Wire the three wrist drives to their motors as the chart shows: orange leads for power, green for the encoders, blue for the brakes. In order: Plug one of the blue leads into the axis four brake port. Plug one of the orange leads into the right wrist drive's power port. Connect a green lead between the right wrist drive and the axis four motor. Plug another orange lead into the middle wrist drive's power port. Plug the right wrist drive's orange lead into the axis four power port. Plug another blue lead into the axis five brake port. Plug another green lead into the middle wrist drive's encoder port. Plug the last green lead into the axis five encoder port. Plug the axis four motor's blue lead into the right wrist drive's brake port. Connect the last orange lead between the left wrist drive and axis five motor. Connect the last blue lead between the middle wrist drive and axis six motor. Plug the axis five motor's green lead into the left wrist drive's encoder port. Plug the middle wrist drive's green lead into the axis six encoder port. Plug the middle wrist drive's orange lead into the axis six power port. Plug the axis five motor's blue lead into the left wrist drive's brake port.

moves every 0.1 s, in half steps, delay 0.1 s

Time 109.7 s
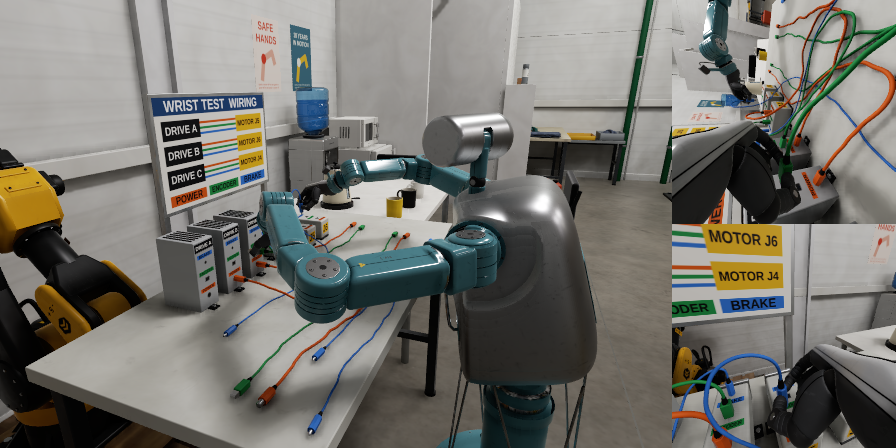C518 R465598605436570468454499589002t518534607i518558608m507545563e578569616 L445601512439576522466500406005t518467606i518441608m507455563e492580417

R479532565492504510500 L465522537502514500500t501486493i503515491
R496522546497504505500 L476514523t501484491i503516489
R503508521499502504500t501516491i503485490 Lt501486493i503515491m500500499
Rt500512493i502488492m500500499 L498500502500500502500t501487493i502514491
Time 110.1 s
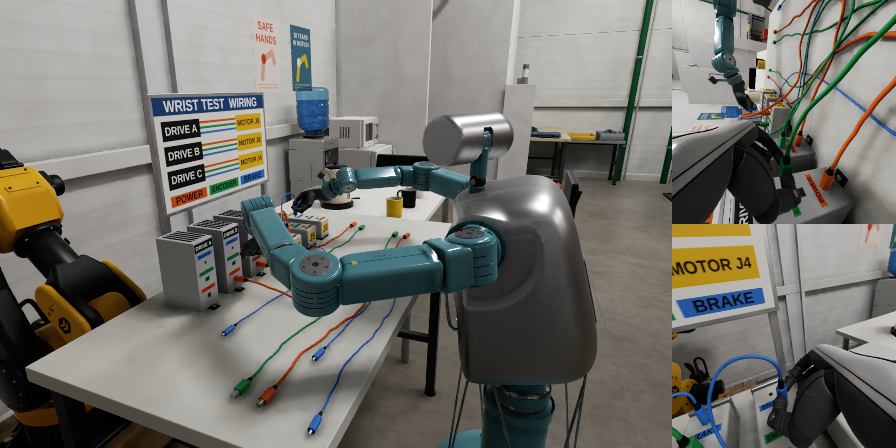C518 R462603614432565466456501590002t518534607i518558608m507545563e579573617 L440605518441576526460500409004t517467606i520441608m507455563e490583424

Rt500507496i502492495 L500500500t501491496i500510494
R500500502i502492495 Lt501493497i499509495
Li500509495
Rm500500501
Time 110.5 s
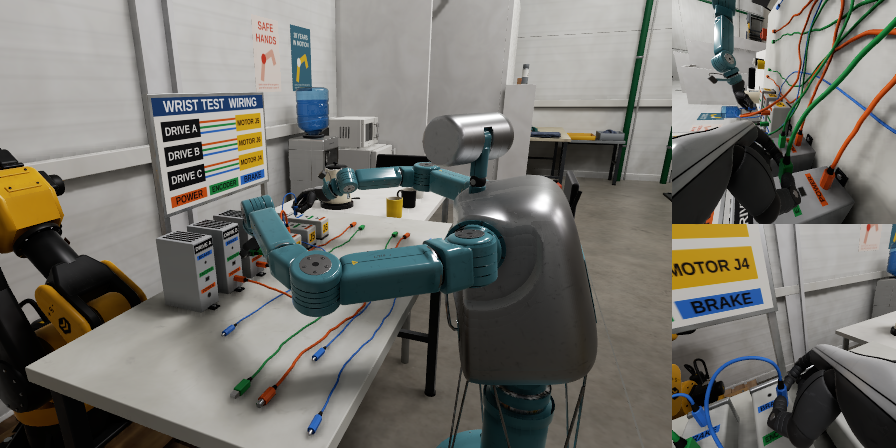C518 R462603614432565466456500590002t518534606i519558608m507545562e579573617 L440605518440576526460500409005t518467607i518441608m507455562e490583424

hold
hold
R487502501500500498500 L496512499500502502500
R475504503503500497500 L494526501
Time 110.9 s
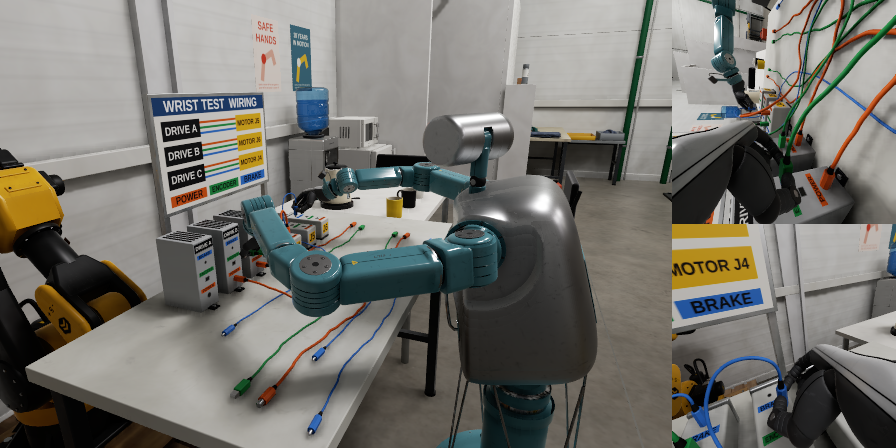C518 R462603614432565466456500590002t518534606i519558608m507545563e578573617 L440605518440576526459499409005t518467607i519441608m507455562e491583424

R460508505 L489542504501504504500
R455508508505500497500 L485546505501504506500
R451510508505500497500 L480534508501502506500
R454512506503502497500t500509496i501491495e455500463 L477516509
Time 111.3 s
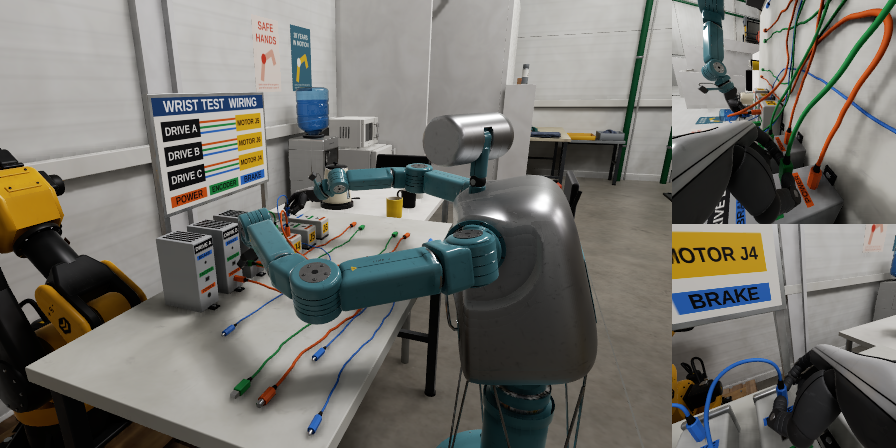C518 R453604616434568468455499589002t518534606i519558608m507545563e569574611 L436613519438573528457498410005t518467607i519441608m507455562e491587425

R469520503e467502474 L482504508
R485522503t501510494i502489493 L487500505
R497520503t501510495i502490494 L489498504
R500514502502500500500t501508496i502492495 L491498504
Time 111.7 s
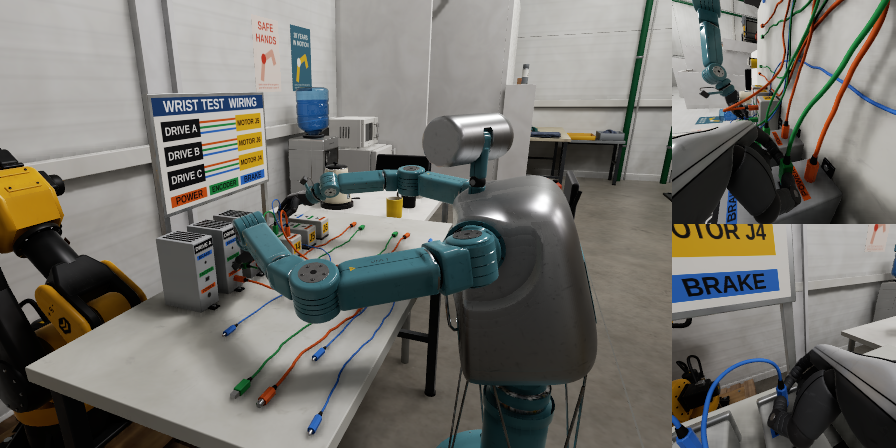C518 R449609616434568468456499590003t518533607i518558608m507545563e564575608 L433614520438573528457498410005t518467607i519441608m507455562e490588428

R500510500t500508496 L495500503
R500512500 Lt501491495i502510494
R500510500t500509495i501491495 Lt501489494i502512493
Rt500511494i501490494 Lt501487493i502514491
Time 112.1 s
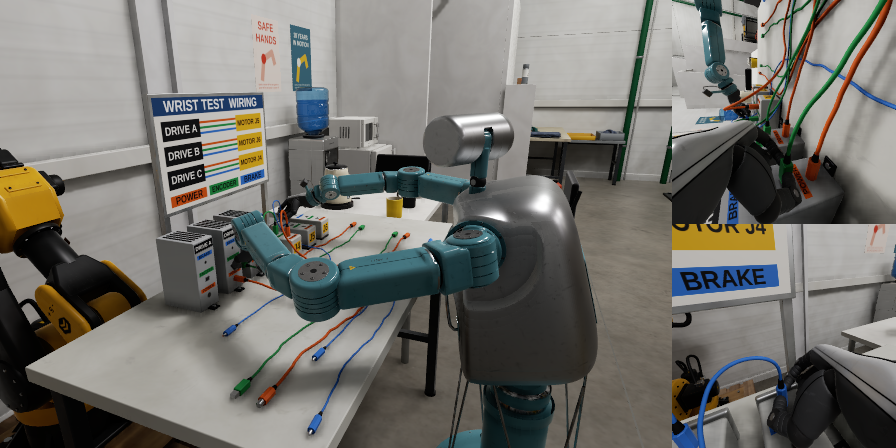C518 R449610616434568469456498590003t518533606i519558608m507545563e564576608 L433614520438573528457498410005t519467607i519441608m507455562e490588429

Rt500512493i502488493 Lt500485492i502515490
Rt501514492i503486492 Lt501483491i502516489
Rt501516491i503485490 Lt501482490i501517488
Rt501518490i504483489
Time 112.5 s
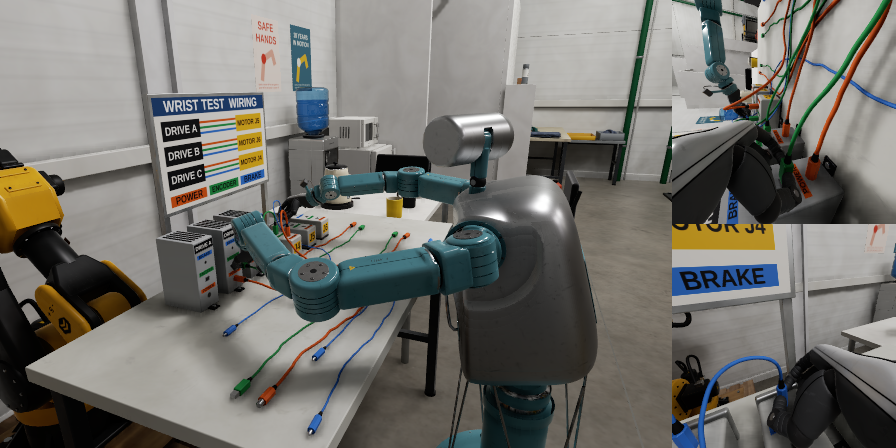C518 R449610616434568469456498590002t519533606i519558608m507545563e564576608 L433614520438573528457498410004t519467607i519441608m507455562e490588429

L498500502
hold
hold
R498514498t502525483i505477483 L489500502t503475484i505523483m500500501
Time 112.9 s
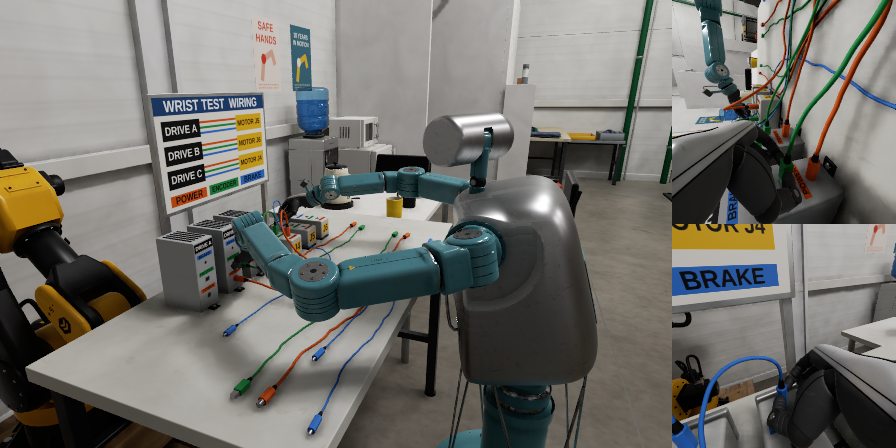C518 R449610616434568469456498590002t519534607i518558608m507545563e564576608 L433614520438573528457498410005t519467607i519441608m507455562e490588429

R498520498502500498500t503527481i506476481 L483500504t503473481i505525480
R498524498t503528480i506474480 L479500503t503471480i506526479
R498526498 L477500503500500500500
R498530498500500498500t502528479 L473500502
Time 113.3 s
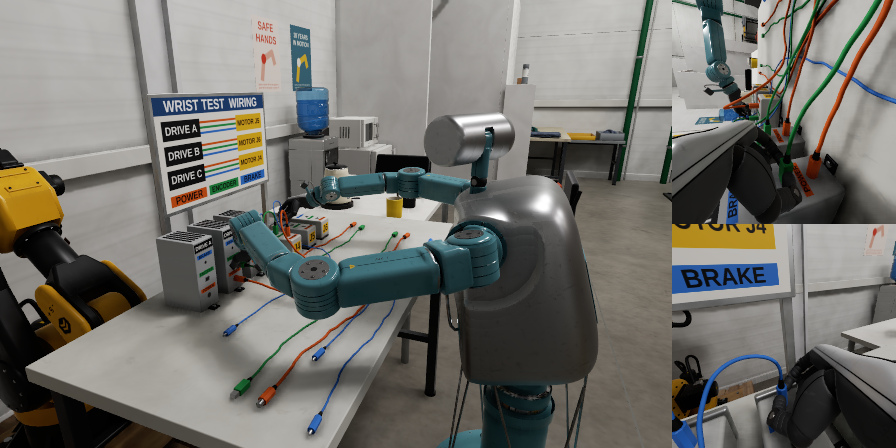C518 R449611616433568470456496590002t519534607i519558608m507545563e564577607 L431614521439574528456498410004t519467607i519441608m507455563e490588431

R497532497i506474479 L473502502500498500500
R497532497501500496500 L475502503
hold
hold
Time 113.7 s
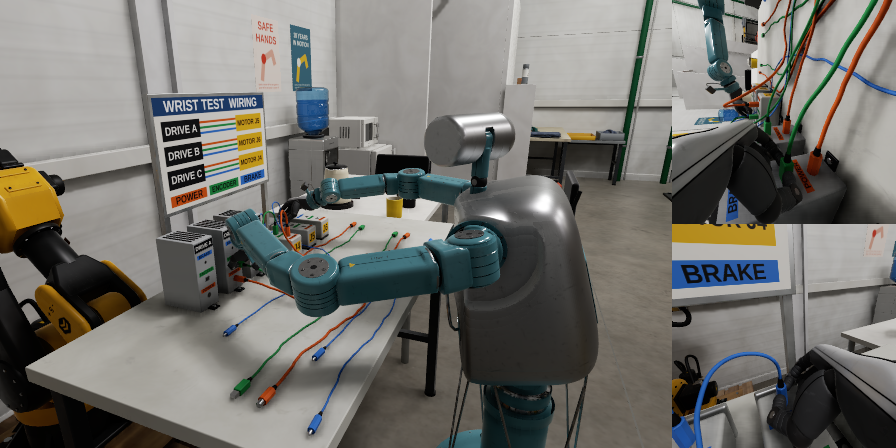C518 R449612616433569471456496590002t519534607i519558608m507545563e564577607 L430614521439574528456498410004t520467607i519441608m507455563e490588433

hold
hold
R498510498 L492502498e499492494
R500498498500500498500 L503500497
R500496498 L505500497
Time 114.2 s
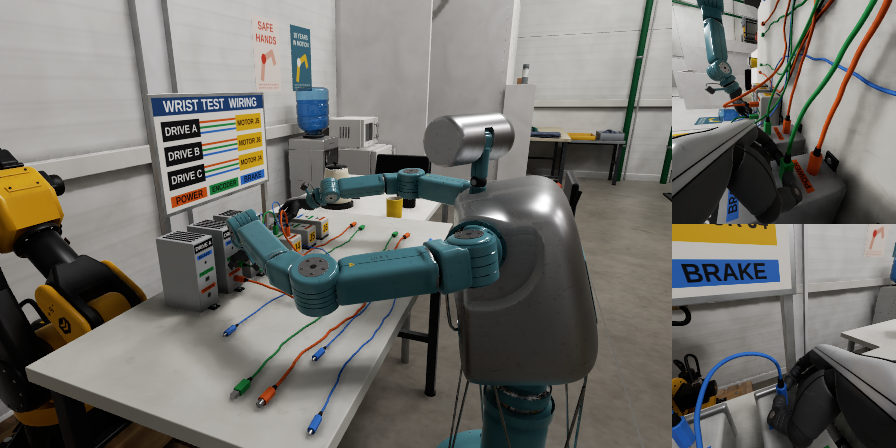C518 R449612616434569471456496590002t519534607i519558608m507545563e564577608 L430614521438573528457498410004t519467607i518441608m507455563e489587431

hold
Rt501525482i505476482m500500499
Rt501521485i505479485m500501498
Rt500518488i504482488
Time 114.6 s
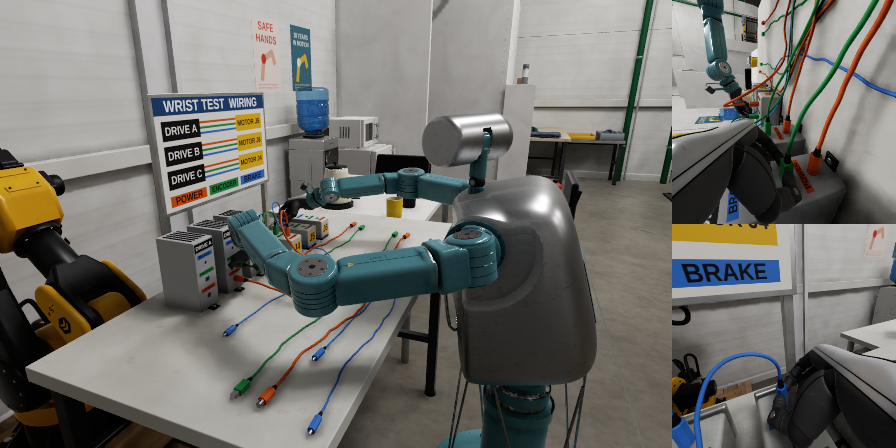C518 R449612616434569471456496590002t519534607i518558608m507545562e564577608 L431614521438573528457498410004t519467607i518441609m507455563e489587431

Rt500519487i504480487
Rt501522485i505478484m500500501
Rt502524482i506476481
Rt502527480i506474479m500499501
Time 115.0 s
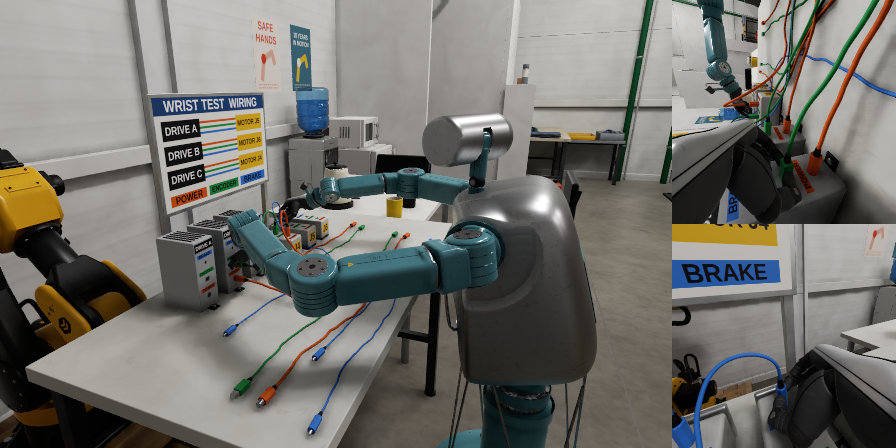C518 R449611616434569471456496590002t519534607i518558609m507546562e564577608 L431614521438574528457498410004t519467607i518441609m507455563e490587431

R500500498t501515491i503485491 L502502498t501484491i503516491
R500502498t500499500i500499500m500500499 L498502500t501500500i500501500
R500504498i500501500 Lt500501500i500499500
Rt500498500i500502500 L498502500t500502500i499498500
R504504501t500497500i500502500 L496498501t500502500i500498500
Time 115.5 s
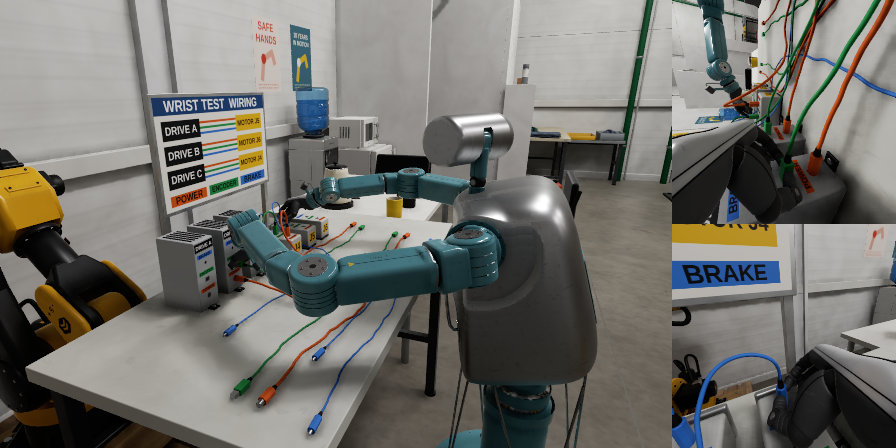C518 R449611616434569471456496590004t518533607i518559609m507546561e564577608 L430613521438574528457498410006t519468607i518440609m507455563e490587431

R509504504t500497500i500503500m500500501 L498492502t500503500i499497499
R518492510t499493500i499508499m500499505 L507482497t499505500i499494499m500501504
R528476514t499495500m500499506 L519472490t498503499i499495499m500500506
R541454519503498497500i499505499m500498508 L531460480500494500500i500498499m500500506
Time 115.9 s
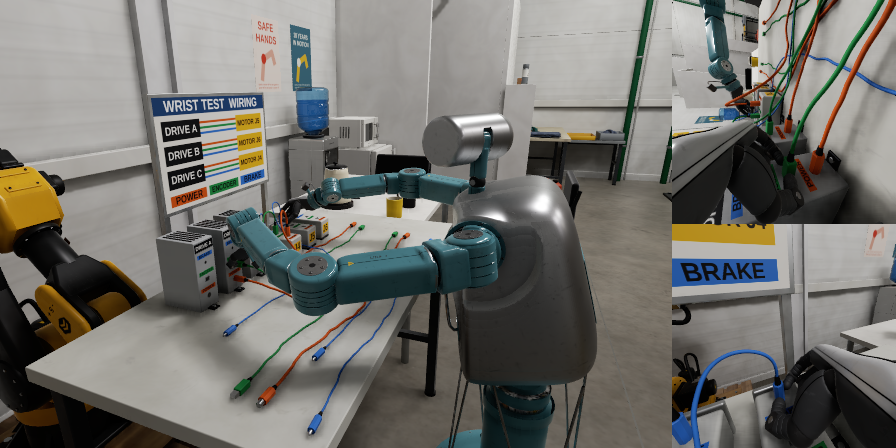C518 R451611617434569471456496590012t518528607i518565608m507545564e568576611 L431611521438574528457498410012t519472607i517435608m507456565e490585430

R558438525508494490500i500501500m500499507e549454529 L544452469500484500500m500500506
R564432527516492483500m499500506 L544458459500476500500m499501505
R557440521522490476500 L535470454500470500500
R547452519525488473500m500500502 L523486454500468500500m500501502
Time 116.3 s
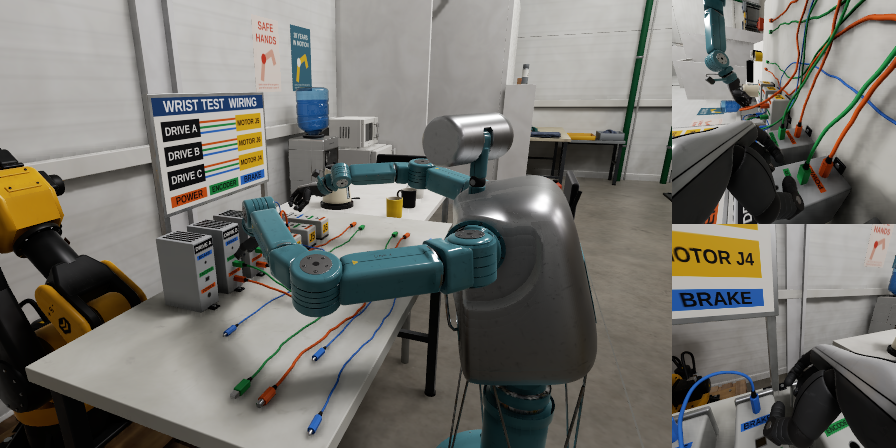C518 R463599622441577475452492588014t517526607i517568608m506544572e577567615 L439602513435573520469498405013t517473606i517434607m506456573e492581419

R545460518527488471500 L518492455500466500500m500500501
R549468519527488471500m500500501 L517494453500466500500
R551474520526488473500 L515496450500466500500
R551484522525488473500 L513500450500466500500
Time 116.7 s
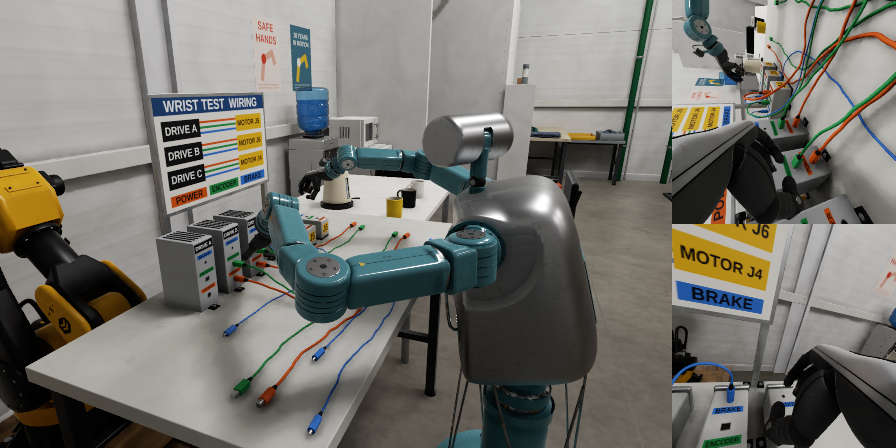C518 R474591627460590486443487581014t517526607i517568608m506544574e581560616 L443600503432573503493498400012t517473606i518434607m506456574e495579411

R554492522526490473500 L513502450500464500500e512492472
R556498523526490473500 L511504449500464502500
R558504523526488473500e529484508 L511506449500466502500
R560508524525488473500e529486507 L512508447500466500500
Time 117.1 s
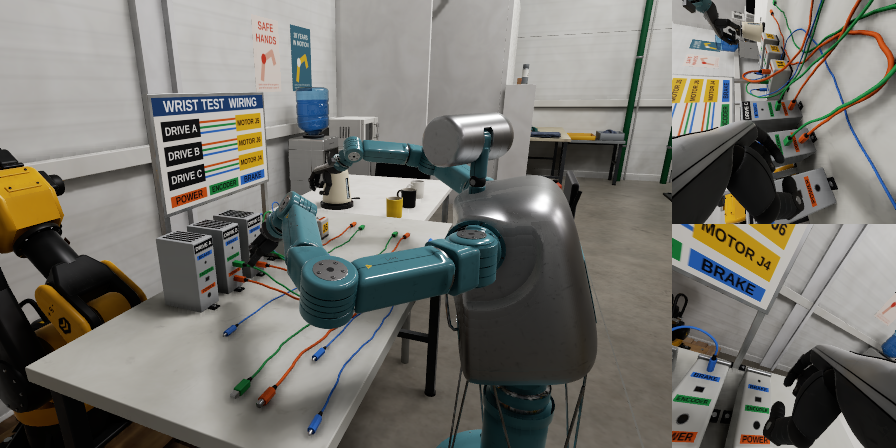C518 R486590632478597502434483573015t517526607i517568608m506544574e587557618 L445601492432572486518498402012t517473606i518434607m506456574e497578405

R561508522525488473500 L510508447500466500500
R557514521525490473500 L510510447500466500500
R552518522527490471500 L509512449500466500500
R551524520527490471500 L509514451498466502500
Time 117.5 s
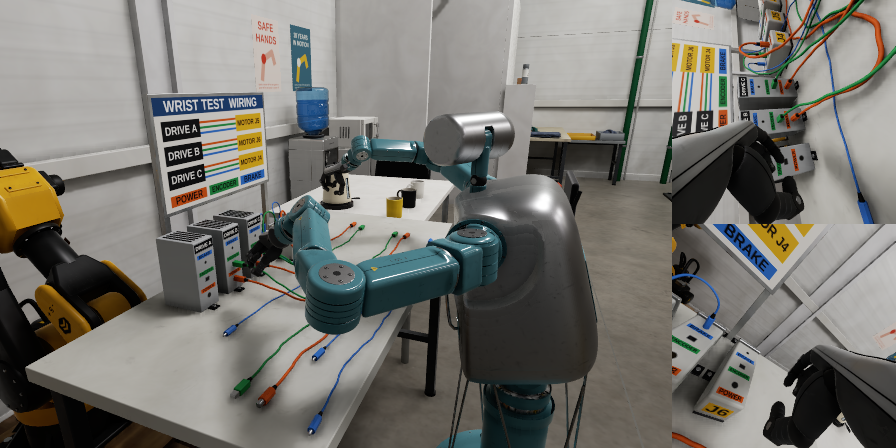C518 R499593637496598519425484564015t517526607i517568608m506544574e593556619 L448603480437572471541499409012t517473606i518434607m506456574e499579402

R547528519526488473500 L510516453498464502500
R541536517525488473500 L510518455500464500500
R536544514525488473500 L508522455500466500500
R532550511526490473500e506504501 L508526457500466502500
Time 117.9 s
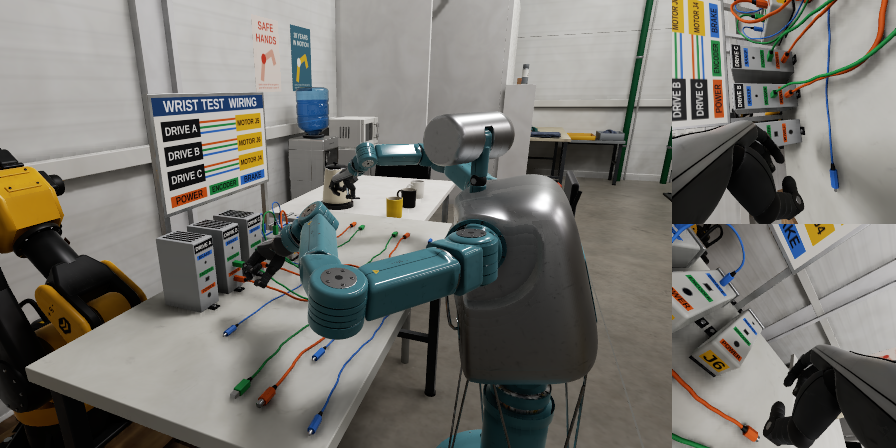C518 R509599642512592538417489555015t517526607i517568608m506544574e596558621 L450606469446572456563499422012t517473606i518434607m506456574e500580401

R530556511526490473500 L507532461500466502500e497508503
R528560510526490473500 L506538462498466500500
R530564511525488473500 L509542461498466500500
R530566511522490476500 L509546461500470500500
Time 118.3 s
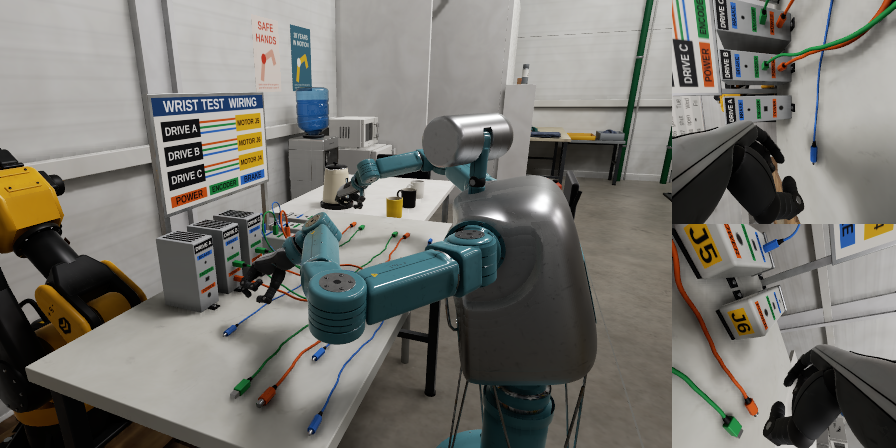C518 R516610645525579556412495547015t517526607i517568608m506544574e596560621 L452613460458571443580499440012t517473606i518434607m506456574e500583401

R528560510514494485500 L506542464500478502500
R521542507508496492500 L506532473500488500500
R509520504 L505514489500496500500
R502506500 L500504498
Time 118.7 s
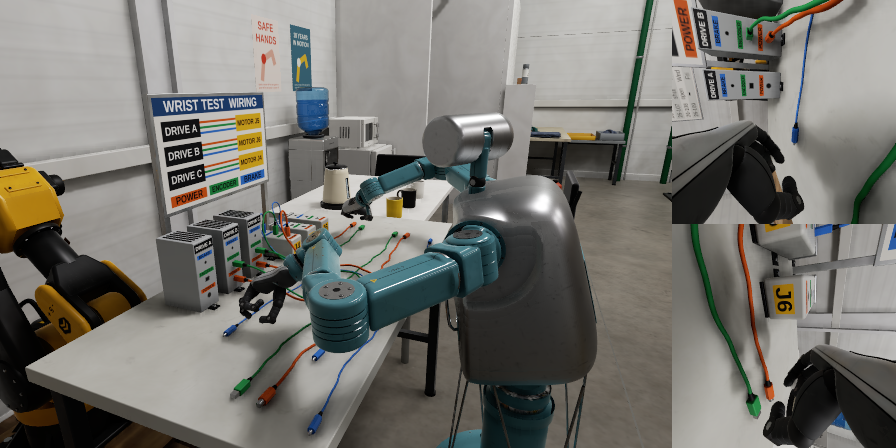C518 R521620647530570564409500542015t517526607i517568608m506544574e597564622 L454621454466571438587500451012t517473606i518434607m506456574e501585399

hold
L500500500
B499500500
B491500500
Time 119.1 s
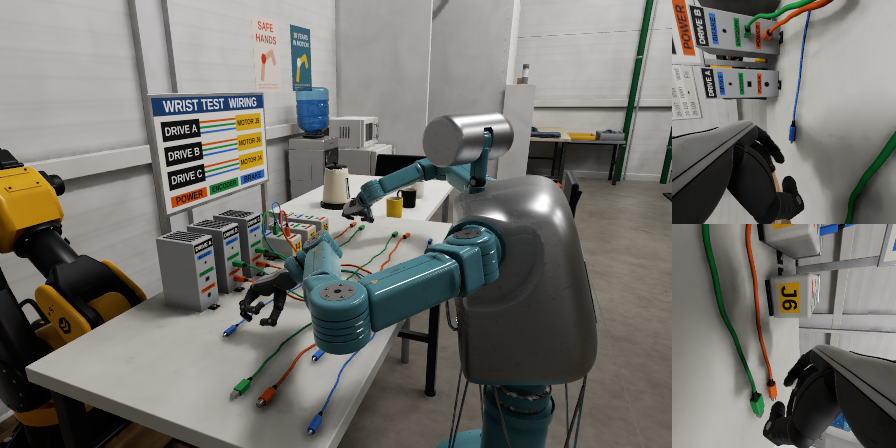C518 R521621647530571564409501542015t517526607i517568608m506544574e597564622 L454621454466571438587500451012t517473606i518434607m506456574e501585399

B478501500
B463501500
B451501501
B445502501
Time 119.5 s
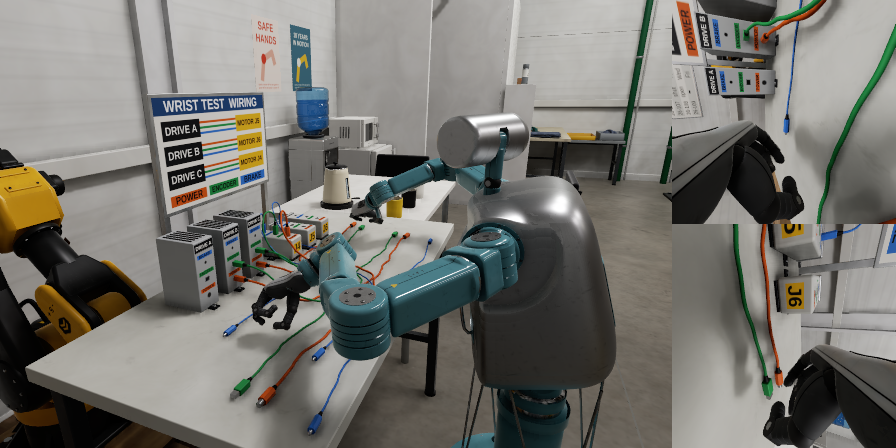C518 R534621641530571564409501542015t517526607i517568608m506544574e610564616 L467621447466571438587500451012t517473606i518434607m506456574e514585393

B445502500
B452502500
B463501501
B477500500
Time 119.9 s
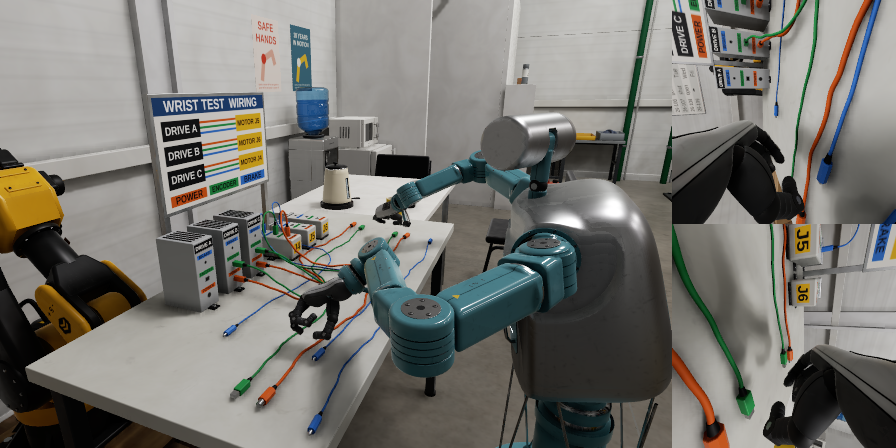C518 R553620631530571564409500542015t517526607i517568608m506544574e629564607 L487620437466571438587500451012t517473606i518434607m506456574e533585383

hold
hold
hold
hold
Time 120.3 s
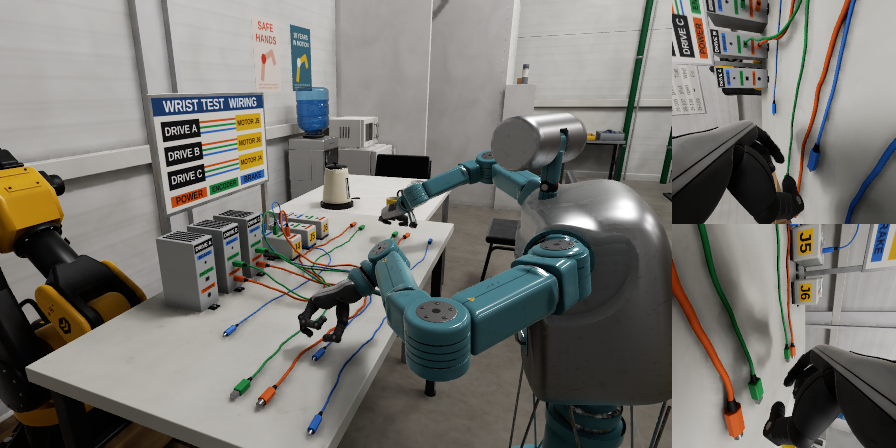C518 R555621630530571564409501542015t517526607i517568608m506544574e631564606 L488621437466571438587500451012t517473606i518434607m506456574e535585383

hold
hold
R505506513e507512504 L501520504
R512510527e521524509 L504540509
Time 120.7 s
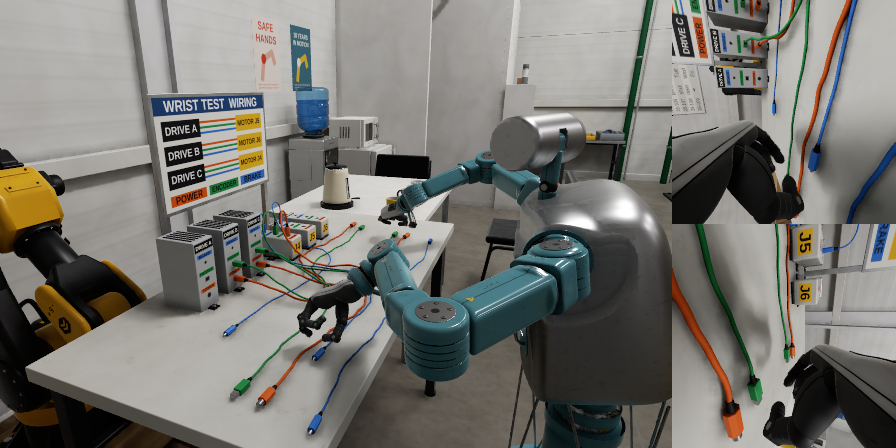C518 R555621631530570564409500542015t517526607i517568608m506544574e631564606 L488622437466571438587500451012t517473606i518434607m506456574e535586383

R519516541 L504552509
R519520545 L503550505
R513530532 L502536500
R507542514 L500520500
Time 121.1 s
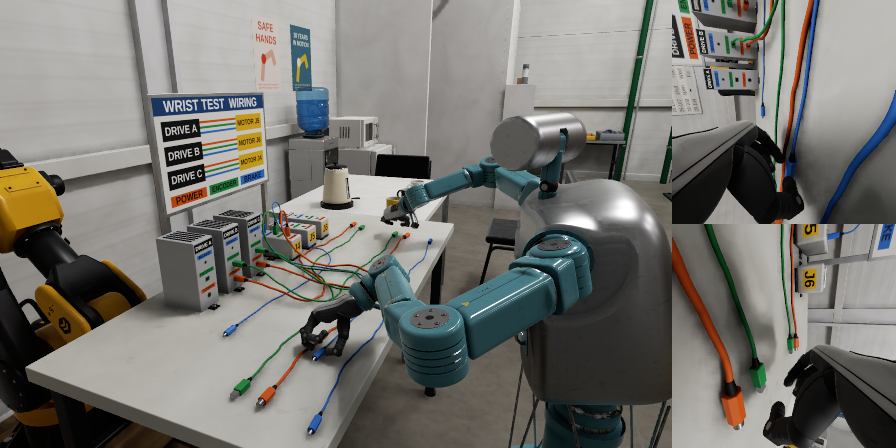C518 R559625639530571564409501542015t517526607i517568608m506544574e636569608 L489632438466571438587500451012t517473606i518434607m506456574e535590384

R495540493
R487528477 Li500500501
R483514465
R485506466
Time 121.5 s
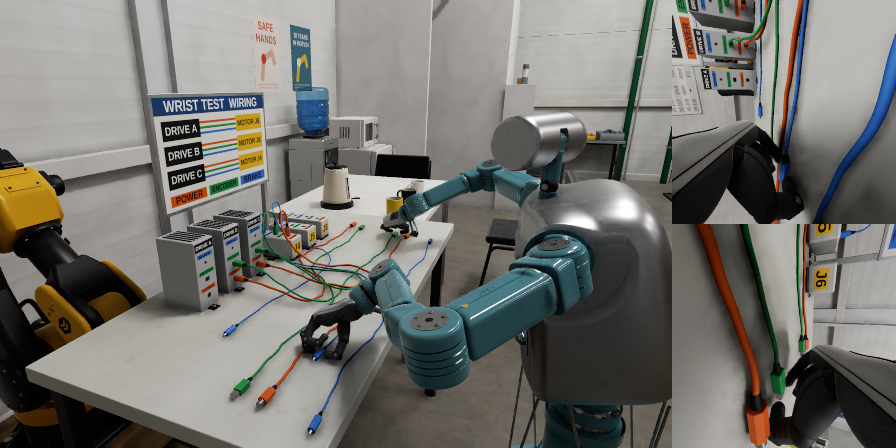C518 R557632635530571564409501542014t517526607i517568608m506544574e632571607 L489632439465571438587500451012t517473606i517434608m506456574e535590384

R487504475
R493506486
R497504493
hold
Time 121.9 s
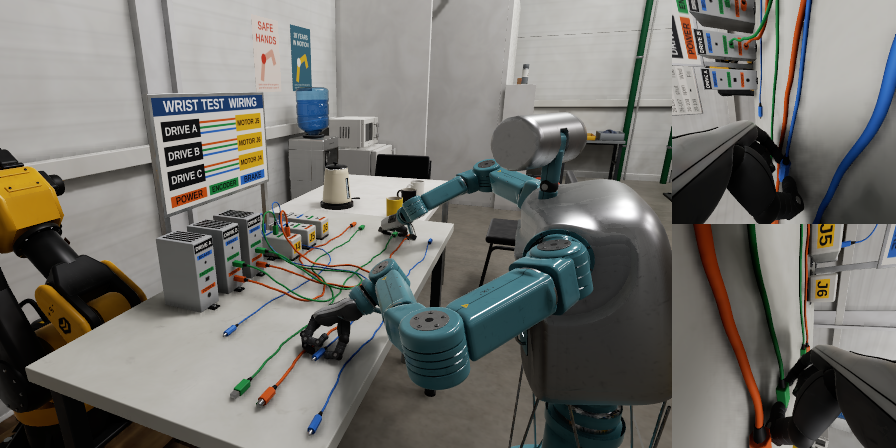C518 R555632632530571564409500542014t517526607i517568608m506544574e630571607 L489632439465571438587500451012t517473606i517434608m506456574e535590384

Rt500500499
hold
Ri499499499
hold
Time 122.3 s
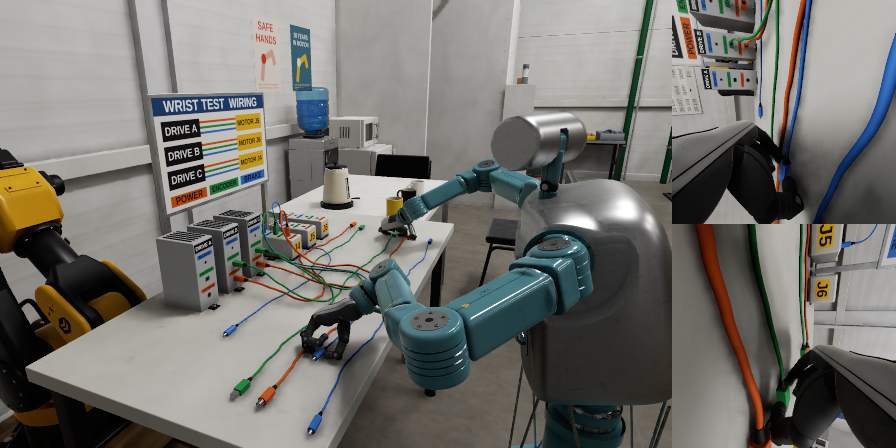C518 R555632632530571564409500542014t517526606i517568608m506544574e630571607 L489632439465571438587500451012t517473606i517434608m506456574e535590384

Ri500499499 Li500499500
Lt500499500
Rt500500501
hold
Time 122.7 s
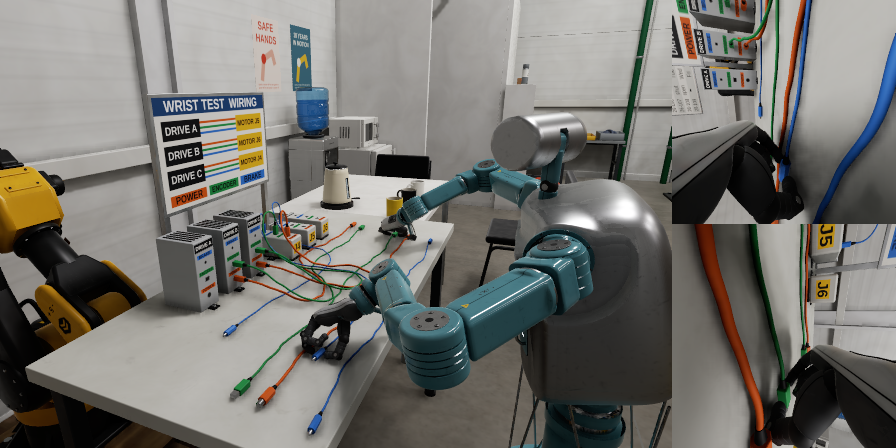C518 R555632632530571564409500542014t517526606i517567607m506544574e630571607 L489632439465571438587500451012t517472606i517434608m506456574e535590384

R500502502
Ri500500501
hold
Rt501500500
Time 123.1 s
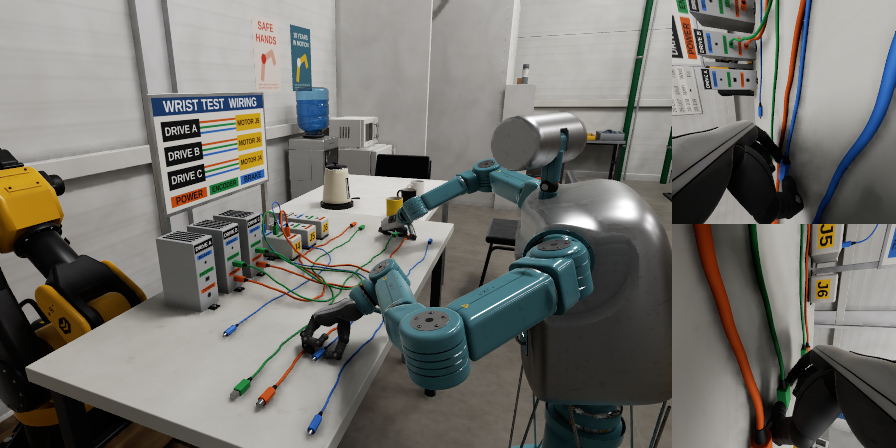C518 R555632632530571564409500542014t517526606i517567607m506544574e630571607 L489632438465571438587500451012t517472606i517434608m506456574e535590384

R500504502
Lt500501500
Ri500501500
hold
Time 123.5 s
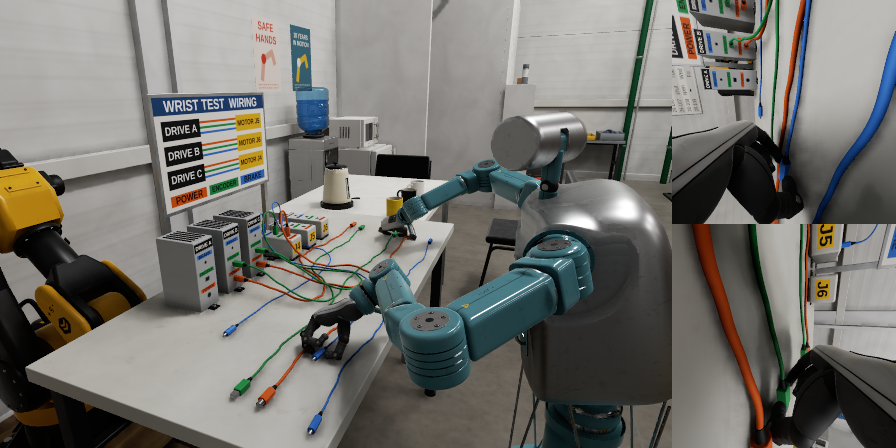C518 R555632632530571564409500542013t517527606i517567607m506544574e630571607 L489632438465571438587500451012t517472606i517434608m506456574e535590384

Rt501505500i500495500 Lt500495500i500505500
Ri500496500
Ri501495500 Li501505500
Ri501495500 L500504498i501505500
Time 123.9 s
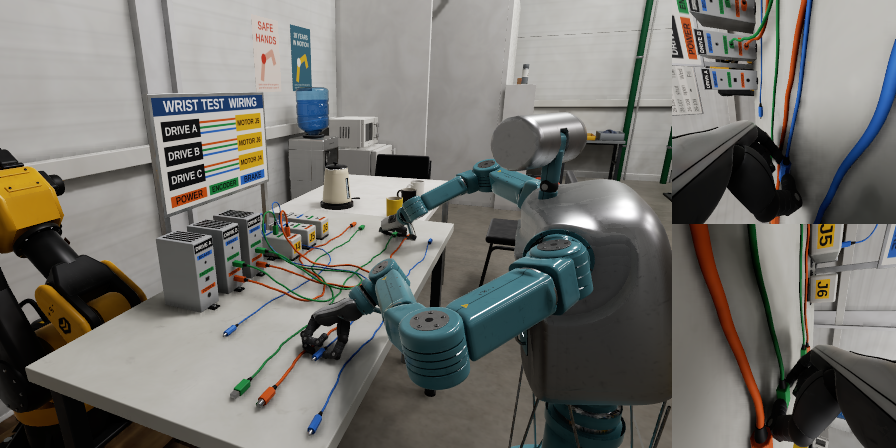C518 R555632632530571564409500542008t517531606i518564607m506544574e630571607 L489632439465571438587501451007t517468606i518436608m506456574e535590384

Li501506500
Rt500502500i500496500 Lt501499500
Rt500503500i500495500 Lt501498500i501506499
Rt500501499i500498499 Lt500497500i501506499
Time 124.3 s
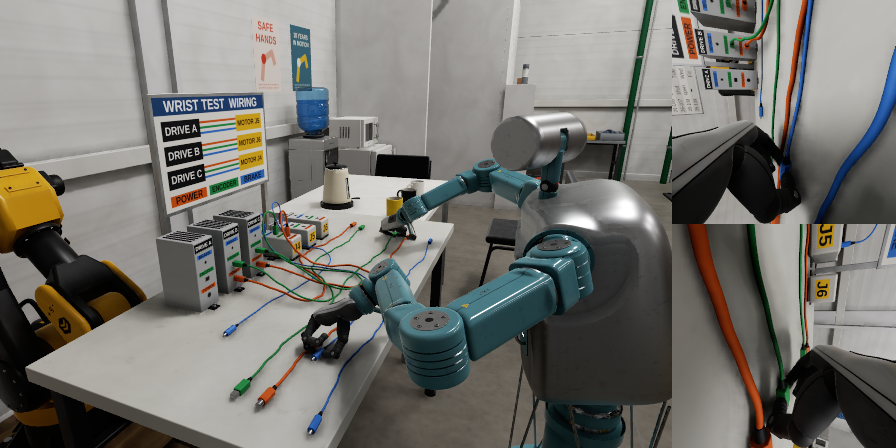C518 R555632632530571564409500542004t517532606i518560608m506544574e630571607 L489632439465571439587501451003t518466607i518440609m506456574e535590384

Rt501507496i501492496m500500498 Lt500498499i501505498
Rt502514492i503486491m500500497 Lt501491495i502511493m500500498
Rt502516492i503484491m500500497 Lt502484491i504517489m500500497
Rt502517491i503483490m500500497 Lt502483490i504519488m500500497
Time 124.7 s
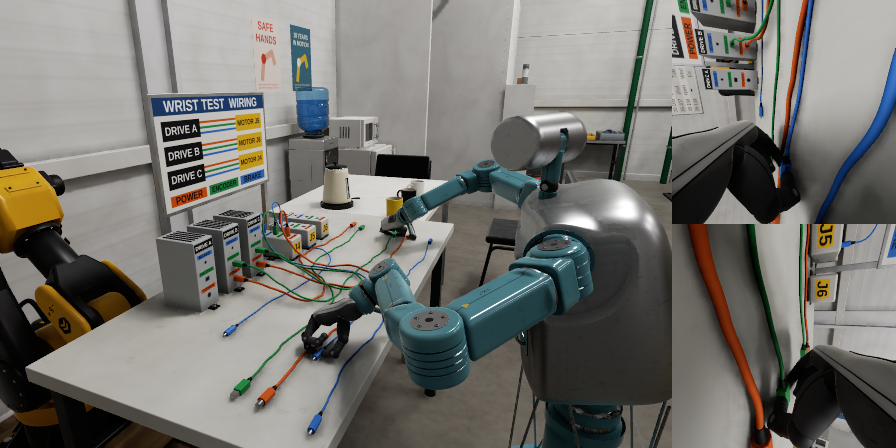C518 R555632632530571564409500542003t518533606i519560607m506544571e630571607 L489632439465571439587501451002t518465606i518441609m506456572e535590384

R500494500m500500497e504492501 L500498498m500500497
R500476498500500500500i502483490m500500497e504482499 L500482498t502483490m500500497
R501454496498504508500t502517491m500500497 L502464502498504498500m500500497
R507438489494512519500t502513493i501486492m500500497 L502444509500512500500t502482489i504519487m500500497
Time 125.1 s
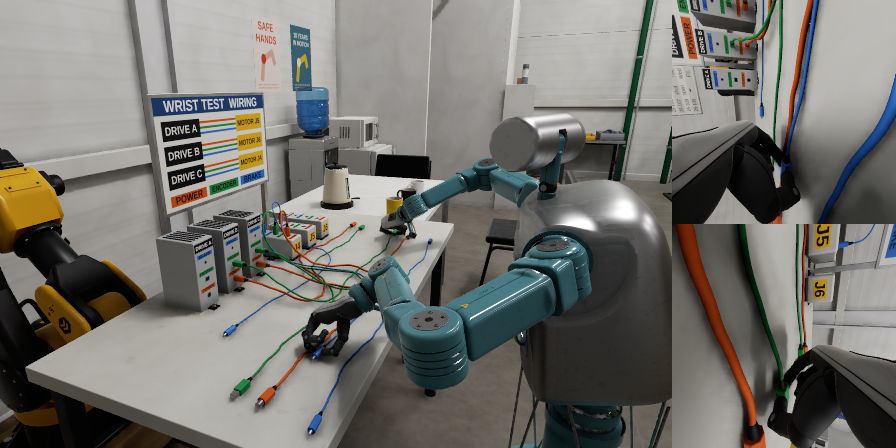C518 R556625631528572563410497544003t517533606i518560608m506544567e631568607 L489627439465571439586500450002t518465606i518441609m506456568e535588384

R510442482490518525500t501509495i501490494m500500497 L502442517500520500500
R512450474490518526500t501507496i501491495m500500497 L500444527500524498500m500500497
R513454470490518526500m500500497 L502448535500526498500
R515456469488520526500m500501498 L506452538500526498500m500500497
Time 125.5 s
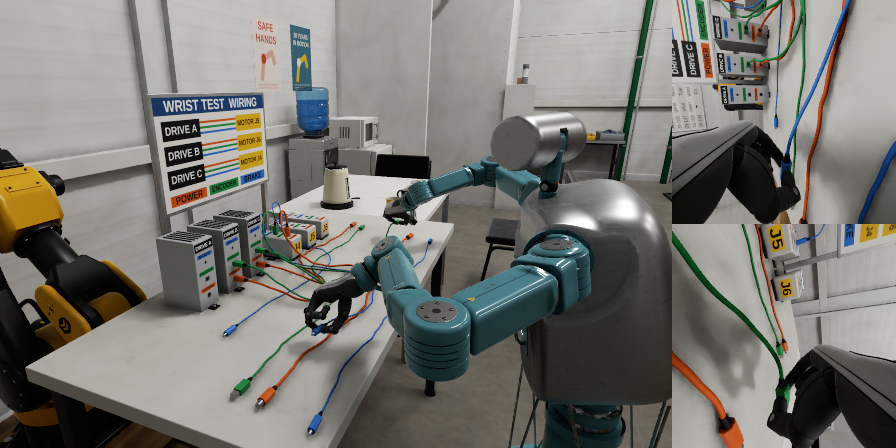C518 R558616626522581555417486554003t518533606i518560608m506544564e637567608 L489617444456571445578499437002t519465606i518441609m506456565e535584383

R516456467488520526500 L506454538500526498500
R516458465490520526500 L508454539500526498500
R516458465490520526500e514486501 L516452536500526498500m500499499e497476505
R516456467490520526500 L523452534500526500500e498474502
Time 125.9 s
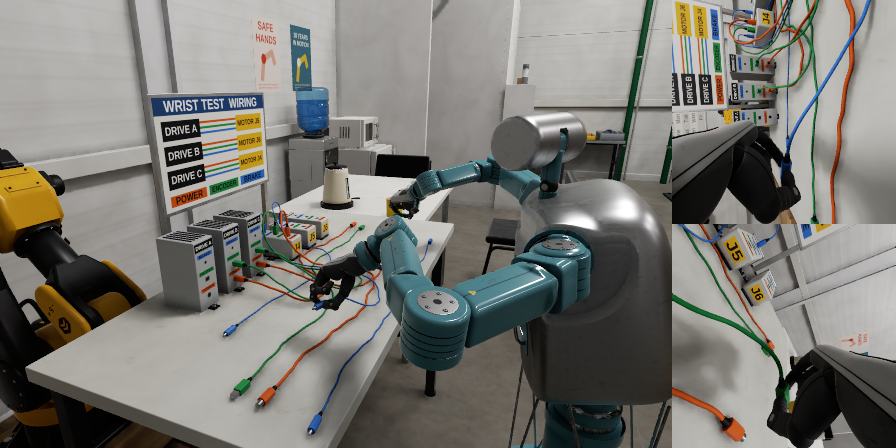C518 R561608619513588546430475567004t518533606i518560608m506545563e640565608 L491607452448572454565498424002t519465606i518441609m506456563e534580384

R515460469490518525500 L527458525500522500500
R512468474494514519500 L527468518500516498500
R508478483495508511500 L518480510500508498500
R504490491 L509492504
